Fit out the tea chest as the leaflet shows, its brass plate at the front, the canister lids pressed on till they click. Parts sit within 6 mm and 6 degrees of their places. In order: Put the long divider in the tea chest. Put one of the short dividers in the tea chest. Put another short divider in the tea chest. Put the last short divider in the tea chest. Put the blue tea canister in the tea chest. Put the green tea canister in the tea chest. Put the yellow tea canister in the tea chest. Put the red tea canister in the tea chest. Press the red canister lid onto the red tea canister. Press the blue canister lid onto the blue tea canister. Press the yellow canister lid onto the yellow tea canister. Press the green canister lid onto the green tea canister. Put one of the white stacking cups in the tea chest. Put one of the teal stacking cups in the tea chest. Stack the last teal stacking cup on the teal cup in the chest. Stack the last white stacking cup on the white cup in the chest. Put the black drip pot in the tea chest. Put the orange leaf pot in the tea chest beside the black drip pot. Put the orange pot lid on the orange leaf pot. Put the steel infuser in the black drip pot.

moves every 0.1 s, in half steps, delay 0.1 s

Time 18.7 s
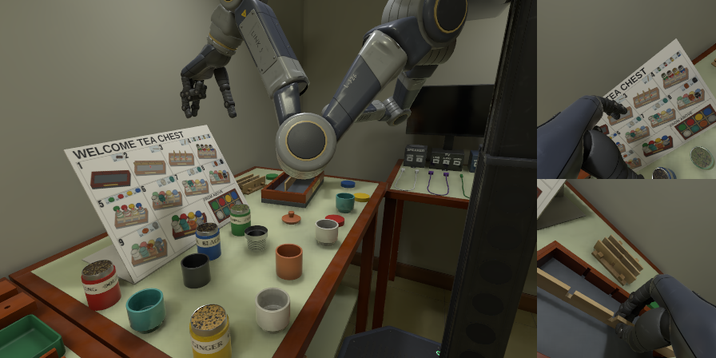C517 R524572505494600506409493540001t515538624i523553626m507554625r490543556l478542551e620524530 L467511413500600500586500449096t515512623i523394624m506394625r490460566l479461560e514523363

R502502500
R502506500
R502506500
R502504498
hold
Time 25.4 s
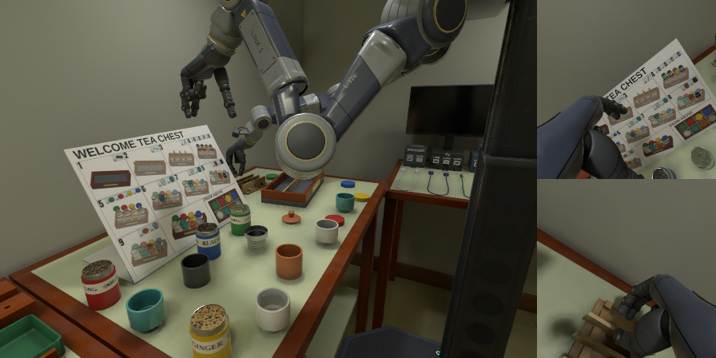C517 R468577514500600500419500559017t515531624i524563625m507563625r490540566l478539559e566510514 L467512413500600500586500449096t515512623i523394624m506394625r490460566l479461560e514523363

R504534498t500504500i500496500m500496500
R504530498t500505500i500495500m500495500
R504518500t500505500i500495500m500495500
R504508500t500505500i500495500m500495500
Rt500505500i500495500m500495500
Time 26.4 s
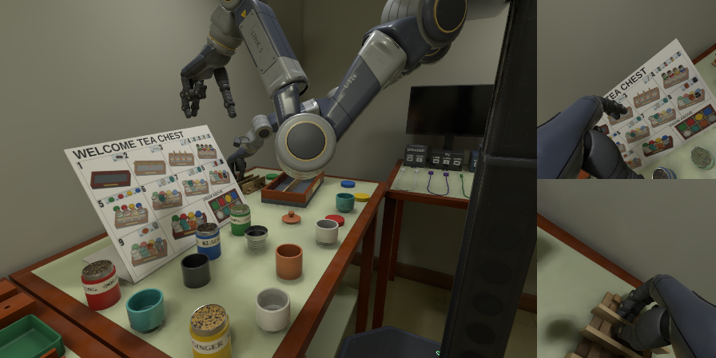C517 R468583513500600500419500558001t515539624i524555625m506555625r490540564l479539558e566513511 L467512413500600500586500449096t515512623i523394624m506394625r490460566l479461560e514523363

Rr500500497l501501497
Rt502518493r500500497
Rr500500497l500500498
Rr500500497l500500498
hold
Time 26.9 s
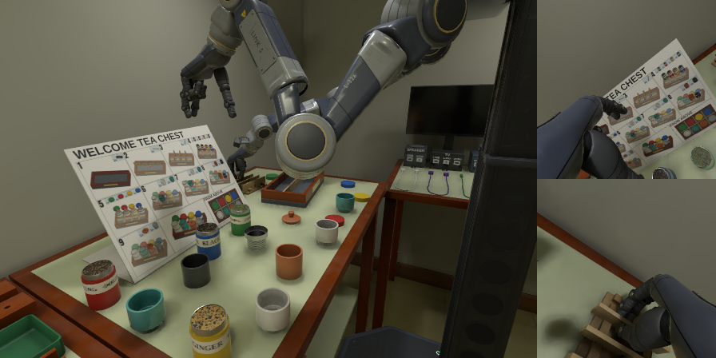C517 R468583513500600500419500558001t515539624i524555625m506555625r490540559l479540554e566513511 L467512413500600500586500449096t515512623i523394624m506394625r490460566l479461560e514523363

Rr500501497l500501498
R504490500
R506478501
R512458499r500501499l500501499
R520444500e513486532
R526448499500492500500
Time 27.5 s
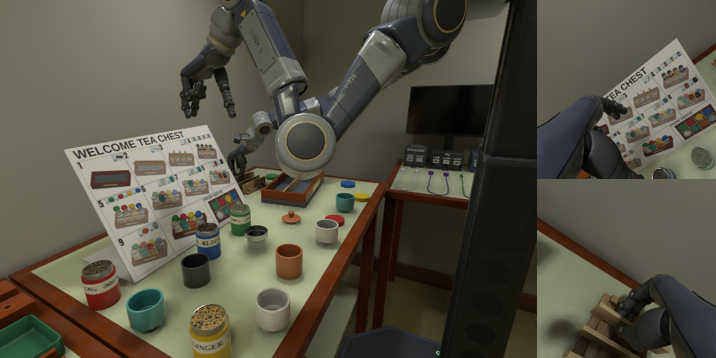C517 R470576513500600500419500558001t515539624i524555625m506555625r490542557l478541552e569511516 L467512413500600500586500449096t515512623i523394624m506394625r490460566l479461560e514523363

R530462499500482500500r499501499l500501499
R534474498500472500500
R538480498500464500500
R542486499500462500500
R544492499500462502500e549504534
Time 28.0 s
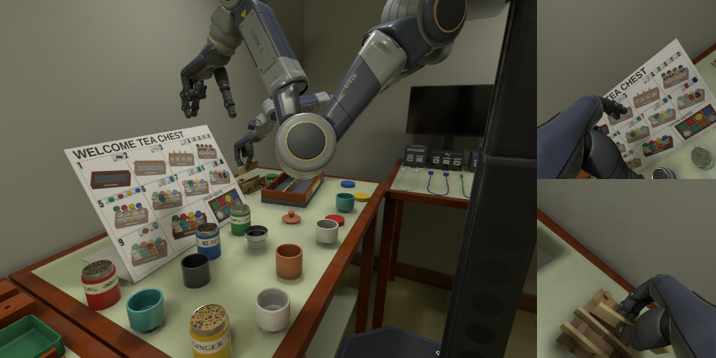C517 R478569513499600501407499538001t515539624i524555625m506555625r490543556l478542551e581513526 L467512413500600500586500449096t515512623i523394624m506394625r490460566l479461560e514523363

R547496497502462502500e551502532
R551498496502462500500e551502530
R551498494500462500500
R549498493500462500500
R547500489500462502500
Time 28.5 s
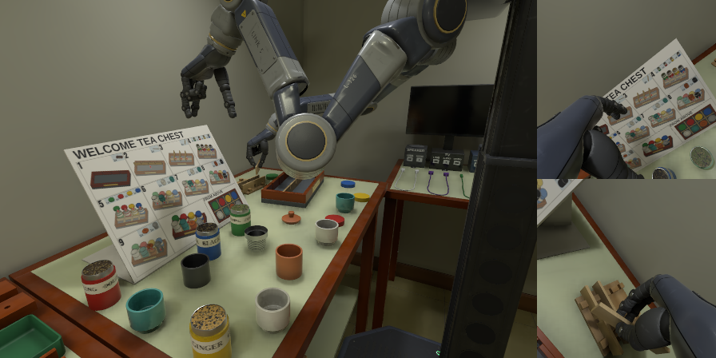C517 R491568512497600502400497503001t515539624i524555625m506555625r490543556l478542551e595513534 L467511413500600500586500449096t515512623i523394624m506394625r490460566l479461560e514523363

R546500485500462502500
R544500483500462500500
R542498481502462500500e525488515
R541498476502462500500
R539498474500462500500
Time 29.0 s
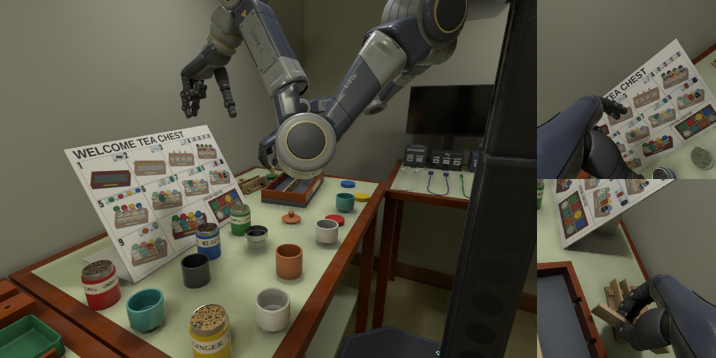C517 R502568507495600502406496467001t515539624i524555625m506555625r490543556l478542551e604512538 L467511413500600500586500449096t515512623i523394624m506394625r490460566l479461560e514523363

R538500470500462502500
R536500468502462502500
R534500464502462500500
R532498461500462500500
R531498459500462500500e494496501
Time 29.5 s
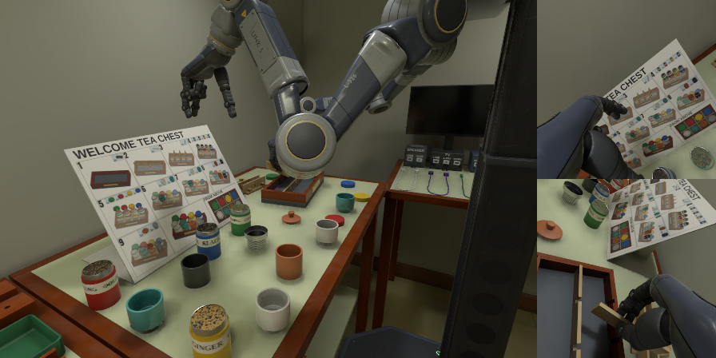C517 R511568498494600501423496436001t515539624i524555625m506555625r490543556l478542551e607513538 L467511413500600500586500449096t515512623i523394624m506394625r490460566l479461560e514523363

R529498459502462500500
R531500459502462502500
R531500459500462502500
R528504463500464500500
R524508466500466500500
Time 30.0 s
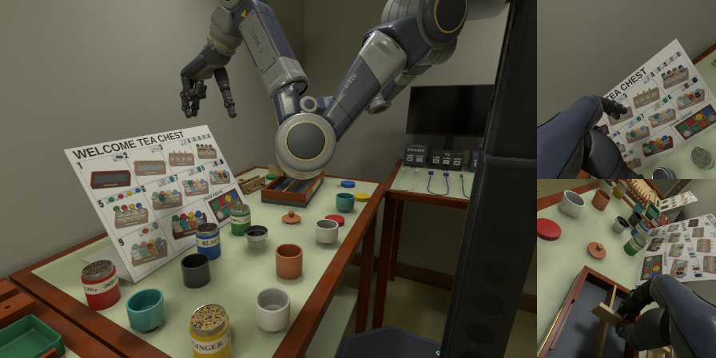C517 R519568487492600499451496413001t515539624i524555625m506555625r490543556l478542551e605513537 L467511413500600500586500449096t515512623i523394624m506394625r490460566l479461560e514523363

R517512478500480500500
R509514491
hold
R502502500500500500500e496494502
R502500500
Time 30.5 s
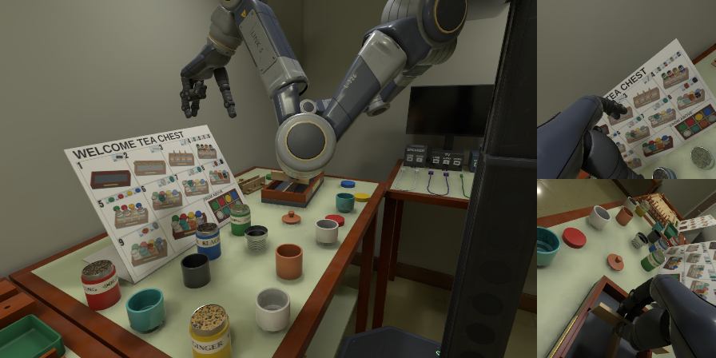C517 R522571483493600499462496408001t515539624i524555625m506555625r490543556l478542551e604514536 L467511413500600500586500449096t515512623i523394624m506394625r490460566l479461560e514523363

hold
hold
R502502496500500502500
R503506494500498504500
R504508496500498504500
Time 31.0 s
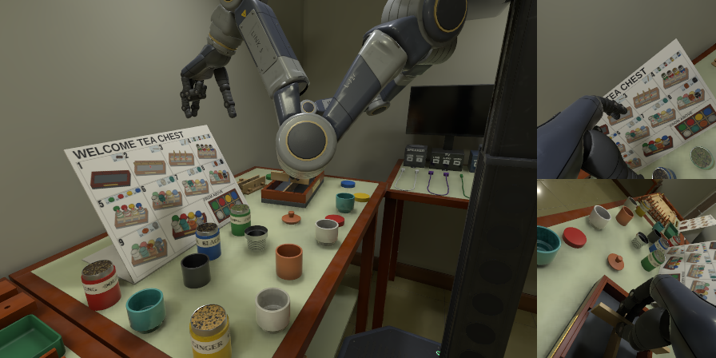C517 R522572483491600498463495407001t515539624i524555625m506555625r490543556l478542551e605514536 L467512413500600500586500449096t515512623i523394624m506394625r490460566l479461560e514523363

R504508498
R502508500
R502508500
hold
hold
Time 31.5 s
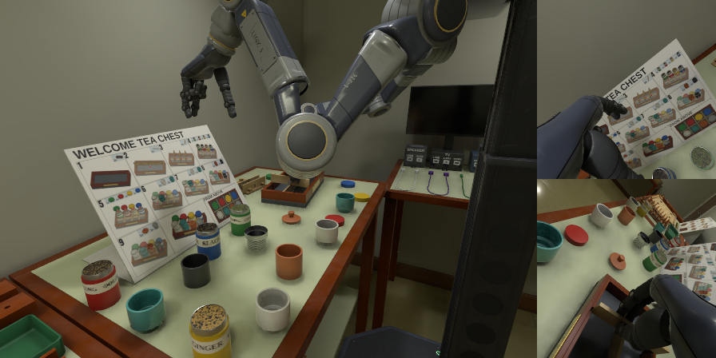C517 R522574483491600498463495407001t515539624i524555625m506555625r490543556l478542551e605516535 L467511413500600500586500449096t515512623i523394624m506394625r490460566l479461560e514523363

hold
R502498500500500498500
R502500500498500496500
R500504500497500494500
R500506500495500491500
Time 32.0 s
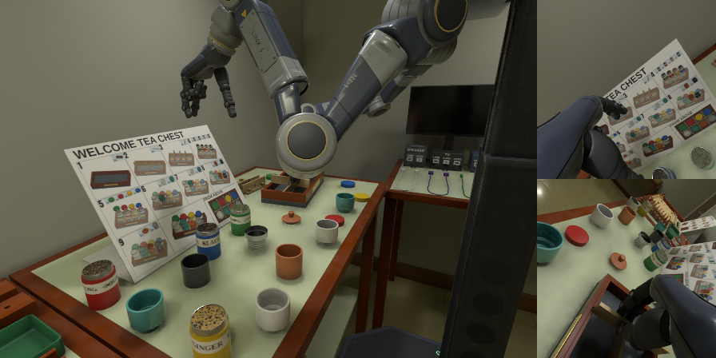C517 R522575483494600497463495407001t515539624i524555625m506555625r490543556l478542551e604516535 L467511413500600500586500449096t515512623i523394624m506394625r490460566l479461560e514523363

R500502500497500494500
hold
hold
hold
R502502500
R502506500
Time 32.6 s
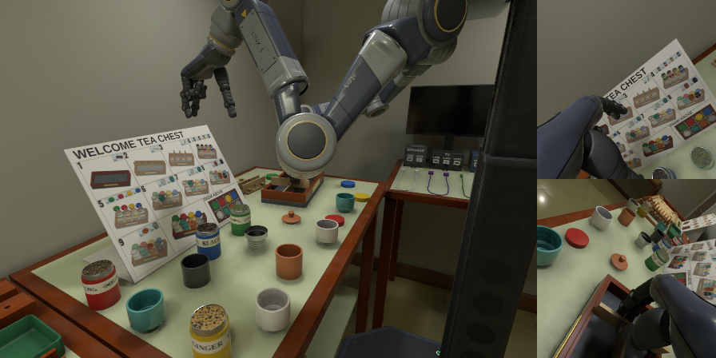C517 R522575483497600496463495407001t515539624i524555625m506555625r490543556l478542551e603516535 L467511413500600500586500449096t515512623i523394624m506394625r490460566l479461560e514523363

R502510498
R502512498
R502510500
R502510500
R502510498
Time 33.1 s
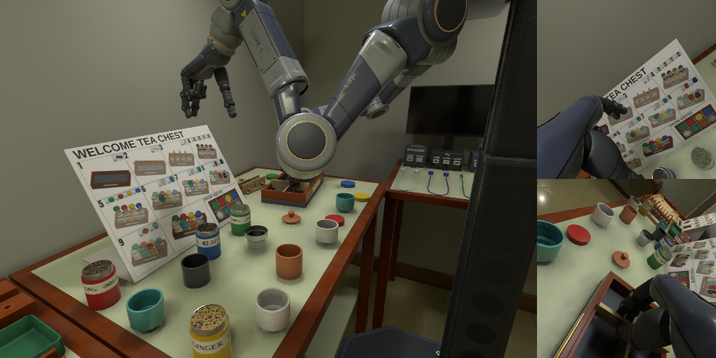C517 R522578483497600496463495407001t515539624i524555625m506555625r490543556l478542551e603517534 L467511413500600500586500449096t515512623i523394624m506394625r490460566l479461560e514523363

R502510500
R502510500
R502510500
R502508498
R502504498
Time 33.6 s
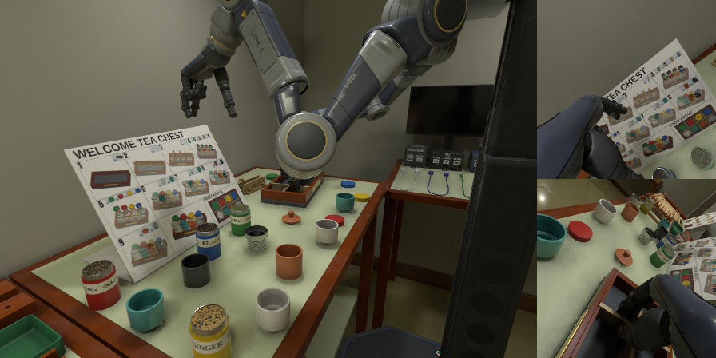C517 R522581483497600496463495407001t515539624i524555625m506555625r490543556l478542551e603518533 L467511413500600500586500449096t515512623i523394624m506394625r490460566l479461560e514523363

hold
R502502500500500498500
hold
hold
R504500500t501511496i499495498m499494497
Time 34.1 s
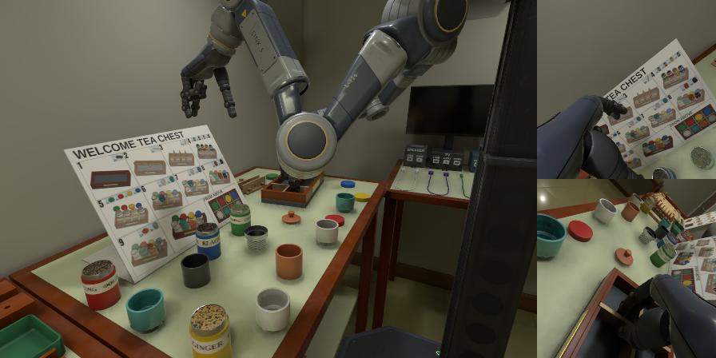C517 R522581483497600496463495407001t515539624i524555625m506555625r490543556l478542551e602518533 L467511413500600500586500449096t515512623i523394624m506394625r490460566l479461560e514523363

Rt500502500i500499500m500499500
R502500500t500499500i500501500m500501500
Rt500498500i500503500m500503500 Lt500496501i500507501m500504500
R502498500t500497500i500504500m500504500 L503502508t500488501i500515501m500512500
Rt500494500i500506500m500506500r500499501l500499501 L506506519i501514501m500512500
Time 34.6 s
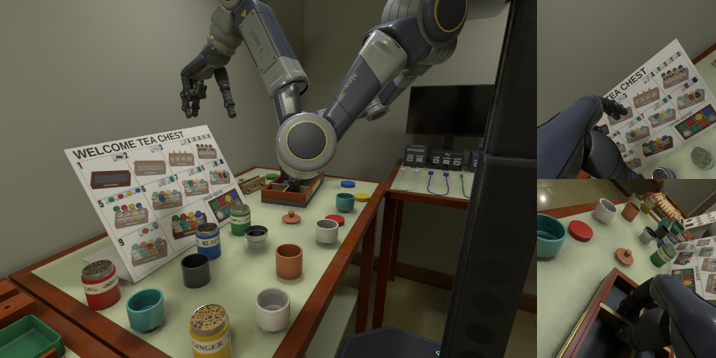C517 R522581483498600496463495407008t515535625i524559625m506559625r490543556l478542551e602518533 L467512415500600500586500450085t515504624i523406626m506402625r490460566l479461560e514523363

R502490500m500505500r501497503l501498504e497492506 L508516539500502500500t500487500i501511500m500512500
R502478500r500498506l500499503e497486510 L512526560t500488500i500511500m500512500
R504454502l501498505e498480514 L513536580500502500500t500487500i500511500m500512500
R504434504r500500503l500500503e500474520 L514540592t500487500i500511500m500512500
R506418515r500500502l500500503e503466525 L515542598500502502500t500489500i500512500m500512500
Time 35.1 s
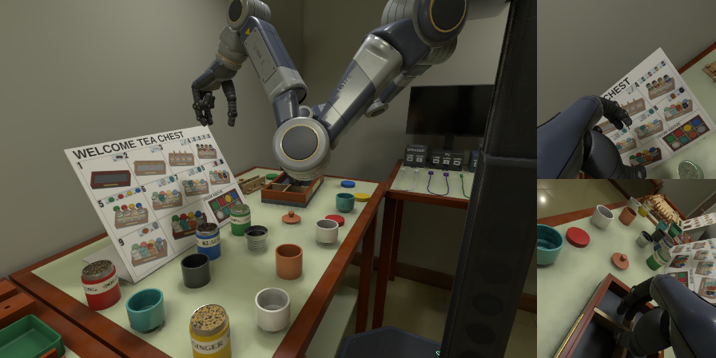C517 R522570484497600496463495407016t515531625i524562625m506563625r490540562l478540557e602514536 L470521434501600500585499448048t515485624i524424626m506421625r490460566l479461560e514526371

R511414525i500501500m500501500r500500502l500500502e511462525 L517544600t500490500i500513500m500512500
R512428534500510500500r500500502e524468523 L517544598502504500500t500491500i500508500m500512500
R514450538500520500500r500500502e534480518 L515544598502504500500t500491500i500507500m500505500
R517466546500530498500r500500502l501500501e545488515 L515544598t500495500m500505500
R518476552500536498500e551490512 L515544598502502502500t500496500m500504500
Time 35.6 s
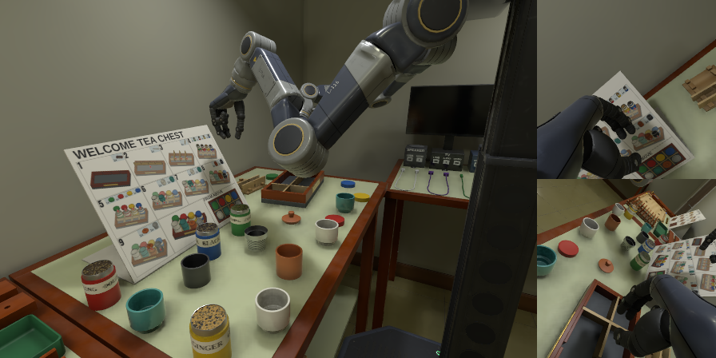C517 R526555494497600496447495415017t515531625i524563625m506564625r490540565l479540559e610507542 L474533462500600500584499446022t515473624i524437626m506434626r490460566l479461560e513527384

R520484559500538498500e555492508 L515542598t500498499i500502499m500502499
R521490565500538498500l500499501e558494504 L515542598500504500500t501487497i499506498m500506498r500500498l500500498
R524494571502538498500e558496500 L513544598t500497499i500501499m500502499r500500499l501500500
R524498573502538498500e557496498 L513544598502502502500t501492498i499503499m500505499r500500498l500500498
R524500573500538498500e551496496 L513544598502502502500t499505502i500496501m501498501r500500501l500500501
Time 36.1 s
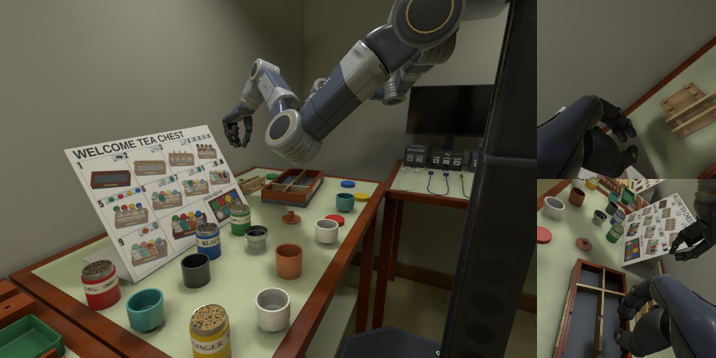C517 R531553512498600498422497437017t515531625i524563625m506564625r490540566l478539560e627505542 L477545487500600499583499444010t516465623i523440624m506440624r490460565l479461559e513524400

R524500573500538498500e547496495 L514542596502502500500
R524498573502538498500 L512544596502502500500
R524498571502538498500 L512548592502502500500
R524498573502538498500 L511562580504502502500
R524498573502538498500e531492493 L507574563504502502500
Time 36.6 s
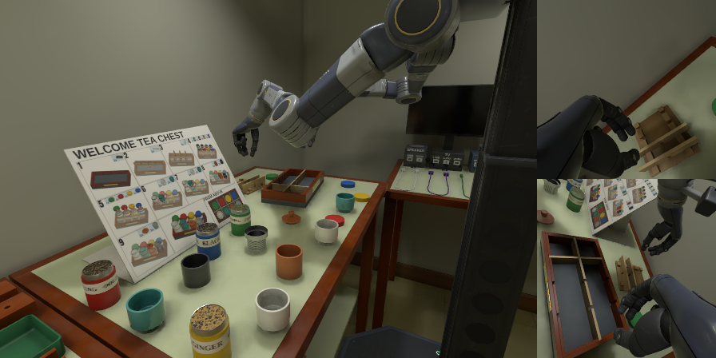C517 R537553533499600499405498469017t515531625i524563625m506564625r490540566l478539560e639505540 L481559512500600499581500442017t515469625i523437625m507437625r490460566l479461560e516518419

R523498567502536498500e525488497 L504576539502502500500
R520500559502532498500 L502566518
R514502540500520498500 L499546506
R506504519500510500500 L498524500
R502504504 L498508496
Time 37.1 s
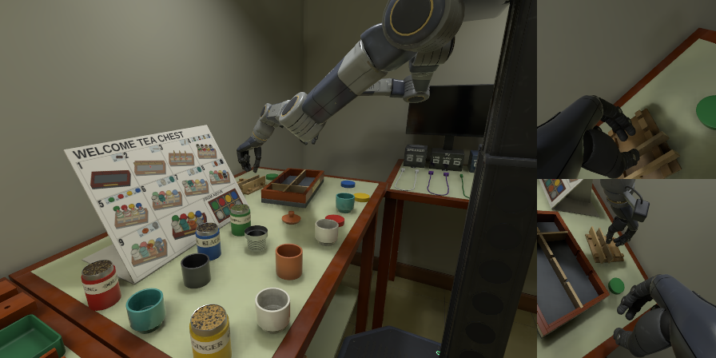C517 R542554546500600500400500492017t515531625i524563625m506564625r490540566l478539560e644504539 L482574519500600500581500441017t515469625i523437625m507437625r490460566l479461560e521517426

hold
L500498496
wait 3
R501498494 L502496496
L503496494
hold
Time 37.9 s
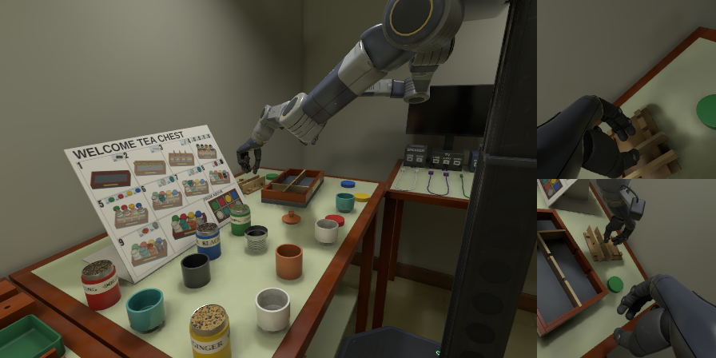C517 R542554546500600500400500492017t515531625i524563625m506564625r490540566l478539560e644504539 L482575519500600500581500441017t515469625i523437625m507437625r490460566l479461560e521518425

R500498496 L500498496
hold
hold
L500508498
L500518498t500499500i500501500
L500528498
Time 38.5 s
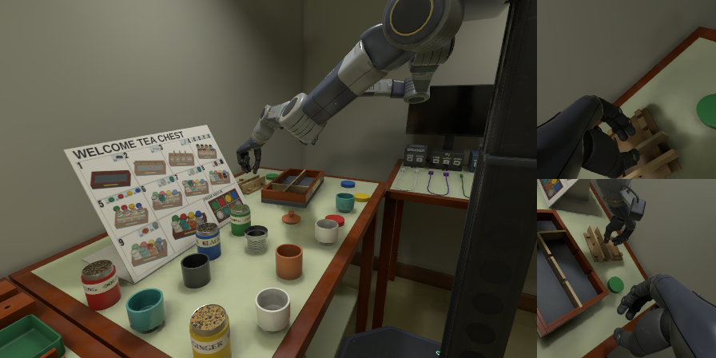C517 R542554546500600500400500492017t515531625i524563625m506564625r490540566l478539560e644504539 L481576518500600500581500441018t515469625i523437625m507437625r490460566l479461560e521518426

L500534498t500494500i500504500m500504500
L500530496t500494500i500504500
L500520496t500494500i500505500m500505500
L500508496500498500500t500495500i500505500m500505500
Lt500495500i500505500m500505500
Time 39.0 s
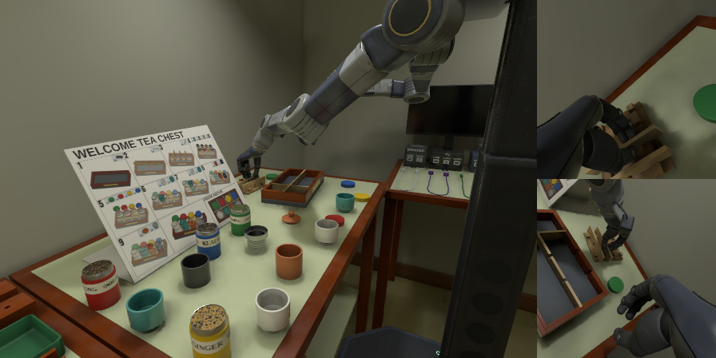C517 R542554546500600500400500492017t515531625i524563625m506564625r490540566l478539560e644504539 L481584519500600500581500441005t515462625i523443626m507443625r490460566l479461560e523518427

Lt500499500i500505500m499505500
Lt501493498i500502499m499502499
Lt502486494i499505497m499504497r500500498l500500498
Lt502479491i498507496m500507495r500500497l501500497
Lt502480492i498509497m500508496
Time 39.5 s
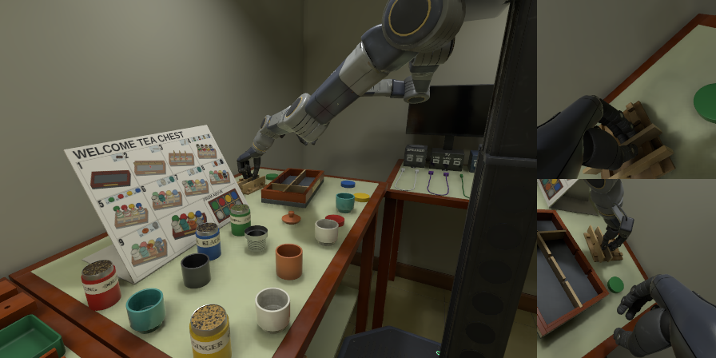C517 R542554546500600500400500492017t515531625i524563625m506564625r490540566l478539560e644504539 L481583519500600500581500442002t515461624i524444625m506444625r490460565l478461559e523518427

Lt502482493i498509497m499509496r500500497l501499497
Lr500500497
Lr500500497l500500498
Lr500500497l500500498
hold
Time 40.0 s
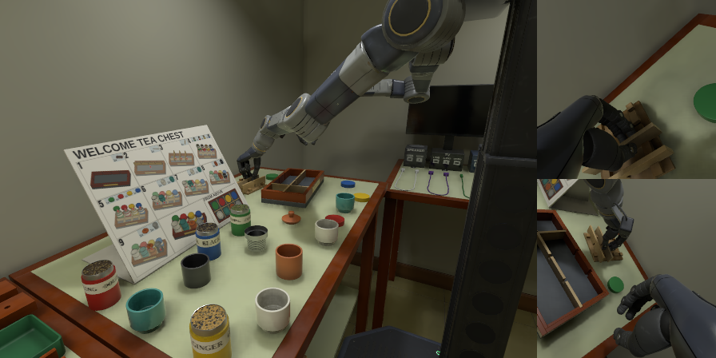C517 R542554546500600500400500492017t515531625i524563625m506564625r490540566l478539560e644504539 L481583519500600500581500442001t515460624i524444625m506444625r491460560l479460555e523518427

Lr500499497l500499498
L500490496
L502480496
L509460493r499499499l500499499
L515444490500502500500e482500480
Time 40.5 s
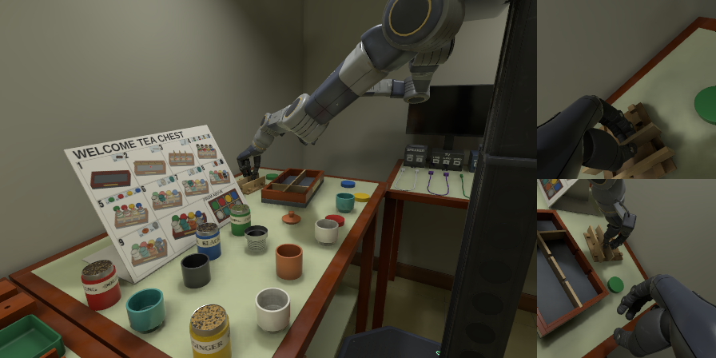C517 R542554546500600500400500492017t515531625i524563625m506564625r490540566l478539560e644504539 L482579518500600500581500442001t515460624i524444625m506444625r490459557l479459552e522518426

L523446489500508500500
L528460485500516500500r500499499l500500499
L530472485500526502500
L532480483502534502500
L536486482502538502500
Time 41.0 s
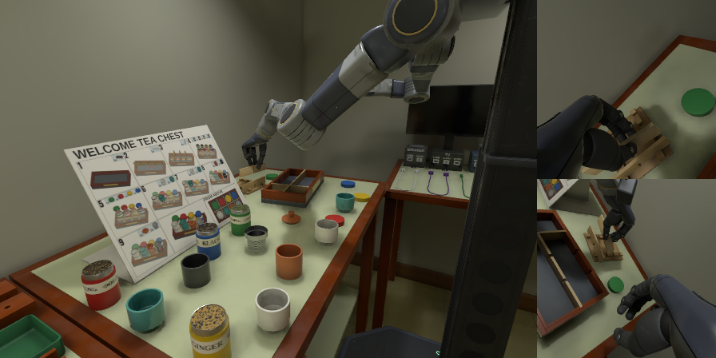C517 R542554546500600500400500492017t515531625i524563625m506564625r490540566l478539560e644504539 L490569515498600501566502425001t515460624i524444625m506444625r490458556l478458551e519522417

L538492480500538502500
L542494481500538500500
L545496479500536500500
L547498477500536502500
L547500477502538502500e497510470
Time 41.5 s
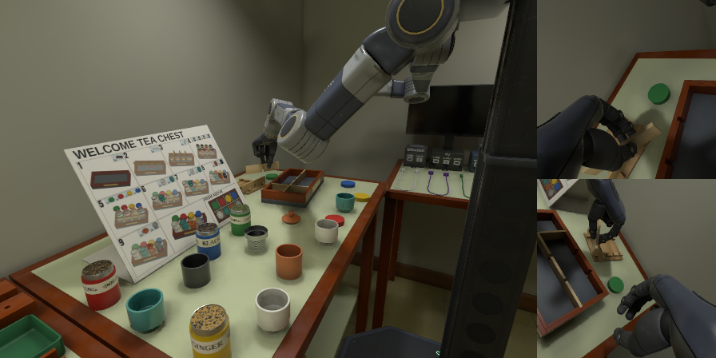C517 R542554546500600500400500492017t515531625i524563625m506564625r490540566l478539560e644504539 L501568510497600502539503408001t515460624i524444625m506444625r490458556l478458551e519528407

L547500477502538502500
L547500477500538502500
L547498477500538502500t501482493i498510496r500499500
L547498479500536500500
L547500479500536500500
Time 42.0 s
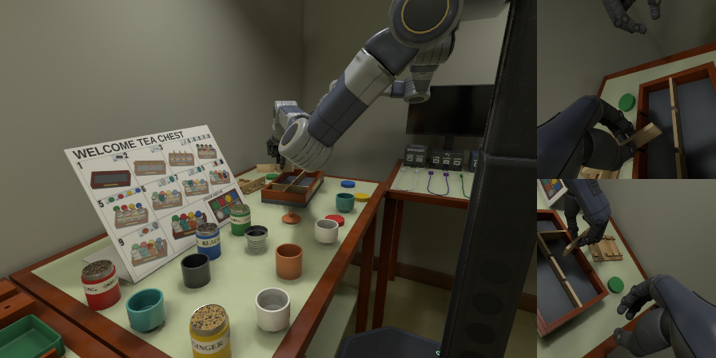C517 R542554546500600500400500492017t515531625i524563625m506564625r490540566l478539560e644504539 L513568505496600504505504400001t514460624i523445625m506444625r490457556l478458551e519530400

L547500477500538502500
L547498477502538502500
L545500477500538502500
L543504479500536502500
L536508482500532500500e495498493
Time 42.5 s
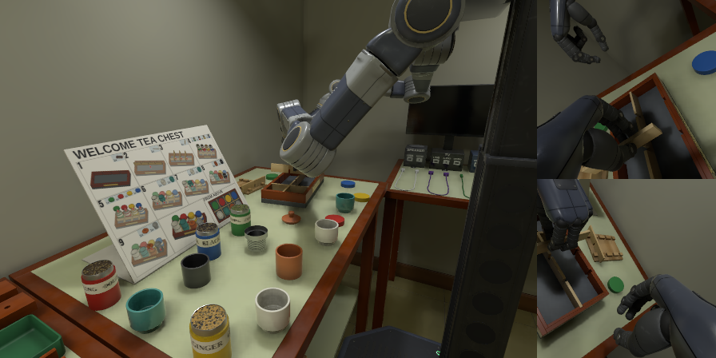C517 R542554546500600500400500492017t515531625i524563625m506564625r490540566l478539560e644504539 L526568499495600506469504405001t514460624i523445625m506444625r490457556l478458551e520531396

L524512487500518500500e496498496
L509512493500506500500
L504508496
hold
hold
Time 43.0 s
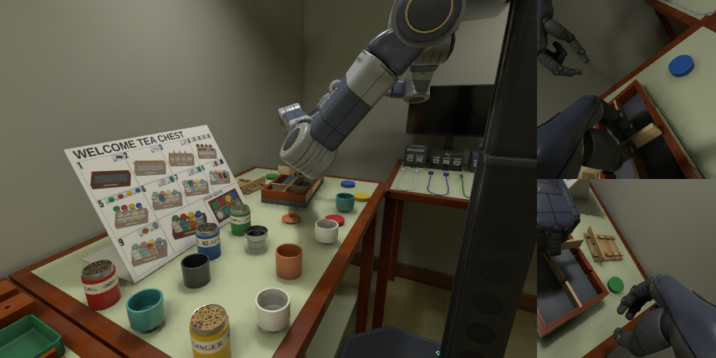C517 R542554546500600500400500492017t515531625i524563625m506564625r490540566l478539560e644504539 L529571498495600506461504408001t514460624i523445625m506444625r490457556l478458551e520531395

L500498498
hold
L498504498504498498500
L496508500508496497500
L498508498
L500508498
L500508498
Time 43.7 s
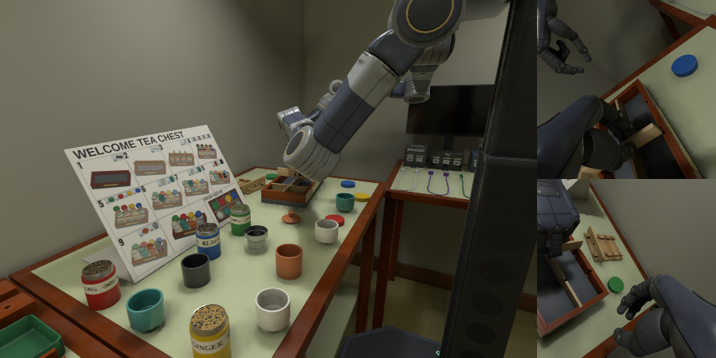C517 R542554546500600500400500492017t515531625i524563625m506564625r490540566l478539560e644504539 L528573498497599510463508407001t514460624i523445625m506444625r490457556l478458551e522533393

R500498498 L502508498
L502504496
hold
hold
hold
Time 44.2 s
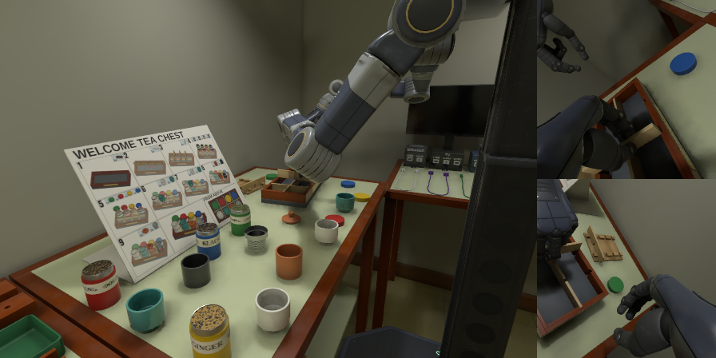C517 R542554546500600500400500492017t515531625i524563625m506564625r490540566l478539560e644504539 L528574498497599510463508407001t514460624i523445625m506444625r490457556l478458551e522533393

L502498496502500498500
L502500496502500496500
L500502498499500492500
L498504500497500490500
L498502500497500494500
hold
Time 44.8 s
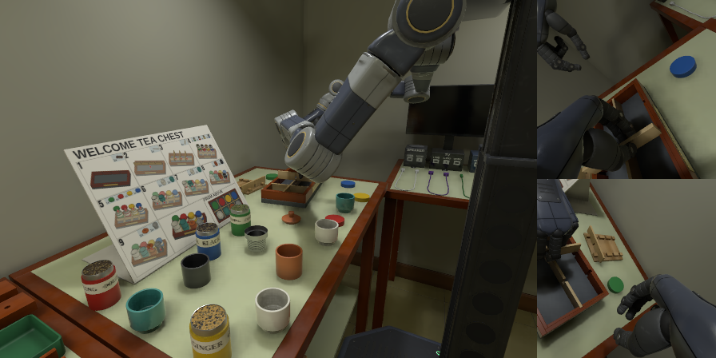C517 R541554546500600500400500492017t515531625i524563625m506564625r490540566l478539560e644504539 L528575498503600508464509407001t514460624i523445625m506444625r490457556l478458551e522533394

L500498496
Lt502483494i498510496
L500500496
L500504498
L500508498
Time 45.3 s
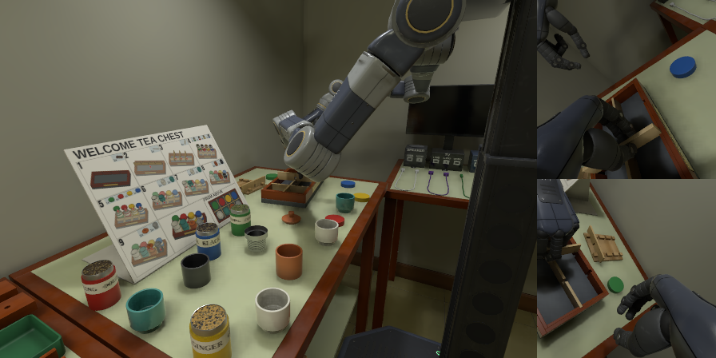C517 R542554546500600500400500492017t515531625i524563625m506564625r490540566l478539560e644504539 L528575498503600508464509407001t514461624i523445625m506445625r490457556l478458551e522533394

L502510496
L502510496
L500510496
L500510498
L500510498
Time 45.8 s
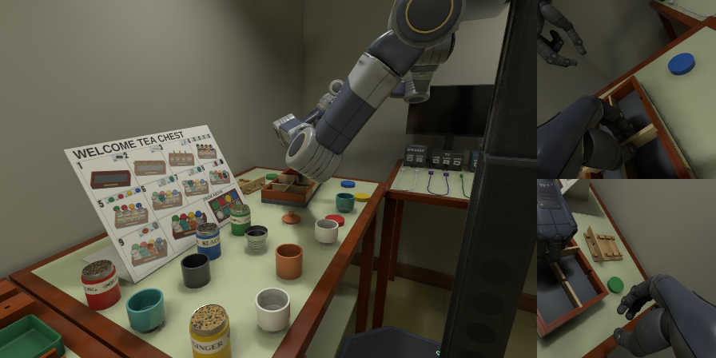C517 R542554546500600500400500492017t515531625i524563625m506564625r490540566l478539560e644504539 L528578498503600508464509407001t514461624i523445625m506444625r490457556l478458551e523534394

L500510496
L500510496
L500510496
L500506496
hold
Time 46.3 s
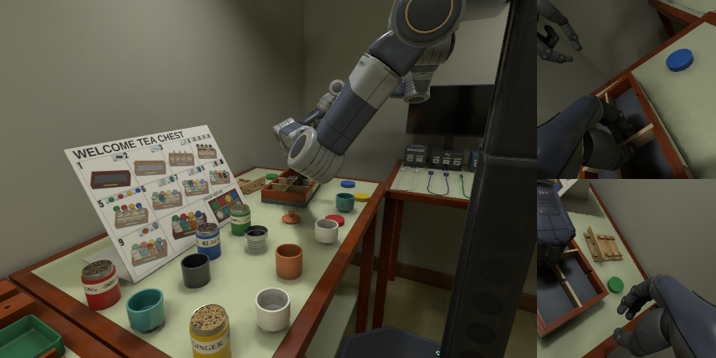C517 R542554546500600500400500492017t515531625i524563625m506564625r490540566l478539560e644504539 L528581498503600508464509407001t514460624i523445625m506444625r490457556l478458551e524534394

hold
Lt501490496i499506497m500506497
L500498498t500498500i500501500m500501500
Lt500501500i500499500m500499500
Lt500502500i500498500m500498500
Lt500503500i500497500m500496500
L500496498t500507500i500494500m500494500r500501501l500501501
L502488498r500500503
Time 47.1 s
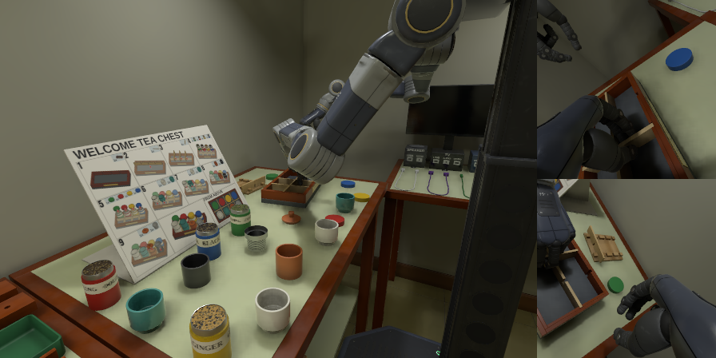C517 R541554546500600500400500492017t515531625i524563625m506564625r490540566l478539560e644504539 L528581498503600508464508407008t514464625i524441625m506441626r490457556l478458551e523534394

R500498496 L500478496i500497500m500498500r500502506l501502505
R497498490500502500500 L497458490r500501503l501501504
R490500481500506500500 L492442481500498500500t501503500i500497500m500498500r500503504
R480504466502510500500 L485442468500490500500t501511500i500489500m500489500r500502504l501501503e491496475
R467506448502516500500 L481454458500480498500t501519500i500481500m500481500e502506464
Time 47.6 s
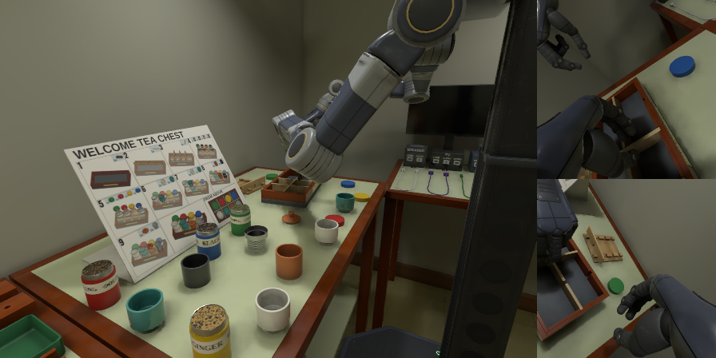C517 R540554544500600500400500496017t515531625i524563625m506564625r490540566l478539560e643504539 L527571496502600508465509407020t515471625i524435625m506436626r490460562l479460555e522534390

R456508429500520500500 L475470449500470498500t500521500i500479500m500479500l500501502
R447510416500524500500 L470480440500464498500r500499501l500500502
R439512413500528500500 L467490432498464498500r500499501
R433510416500528500500e406536494 L464498426498464498500
R424508427500528500500e392528490 L462500425498462498500
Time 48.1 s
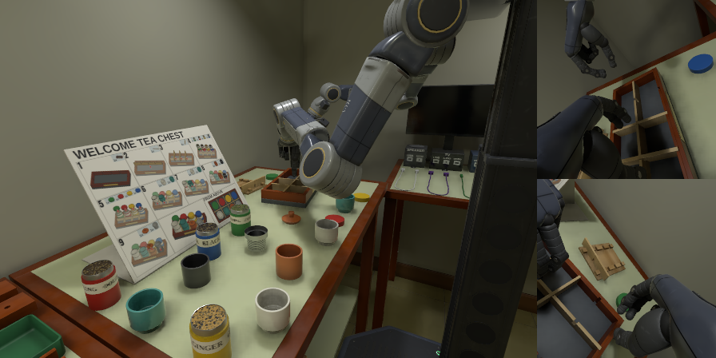C517 R526557524500600500401500517017t515531625i524563625m506564625r490540566l478539560e625513539 L519565480502600509495509401066t515493625i524413625m506413626r490460566l479461559e534541377

R416506436500530500500e383524481 L462500425498462500500
R409504446500530500500e380514475 L462500425498462500500
R404504457502528502500e379502470 L462500423498462500500
R401504467502528502500e381492465 L464502424496462498500
R400506475500528502500e388486457 L464502424496462498500
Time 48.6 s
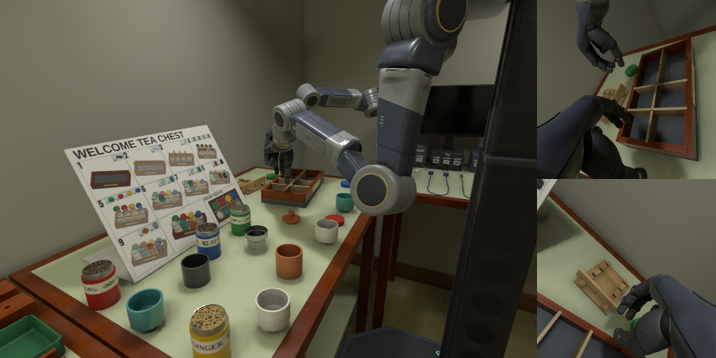C517 R501559509500600500409500542017t515531625i524563625m506564625r490540566l478539560e593515532 L508565460500600509531509405067t515494625i524412625m506413626r490460566l479461559e559548375

R408524480500526502500e403488449 L464500424498464500500
R423546483500522502500e421494447 L466500424498464500500
R451558491502514502500 L470502424498462498500
R476558497 L470502422498462498500
R492542499 L472502422496462500500
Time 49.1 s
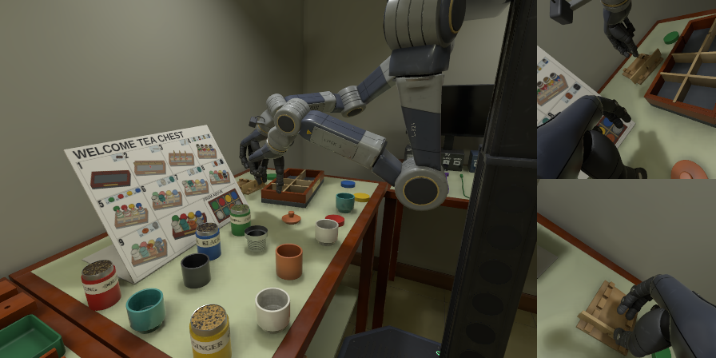C517 R481570505500600500419500559017t515531625i524563625m506564625r490540566l478539560e575515520 L498565440499600508563507423067t515494625i524412625m506413626r490460566l479461559e579547391

R500522500 L474500423496462500500
R502508500 L477500421498462498500e511494527
L477500421498462498500e505496525
L477500421498462500500e500498518
L479500421498462500500e497500510
